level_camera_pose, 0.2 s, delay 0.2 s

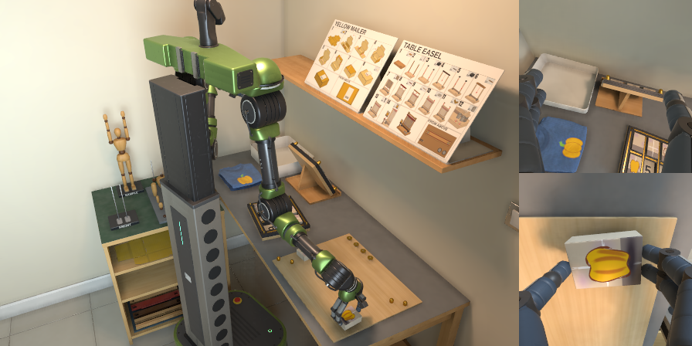R 274 1213 1078, 0 100 -1, -86 0 -51, 75, tips 0 -46 146, 12 46 146, -12 46 146. L -53 752 2035, 74 55 38, 52 -11 -85, 126, tips 0 75 145, 12 -74 147, -12 -74 147. Base. Camera 1268, -2 50 87, 100 3 0
R568803519500600499414500449075t500500500i500500500m500500500 L487688759574555538552489415126t500500500i500500500m500500500 B500500500

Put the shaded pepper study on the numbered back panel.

R581792526505598482438489422073t500501500i500499500m500500501
